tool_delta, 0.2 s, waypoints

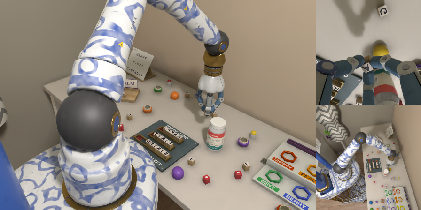R 182 546 771, 1 100 0, 73 -1 -68, 14, tips 0 -16 146, 10 6 145, -14 9 146. Base. Camera 1361, 0 56 83, 100 0 0

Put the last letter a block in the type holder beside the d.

R468472494499499456487t500504498i498499499m505495497 B500500500
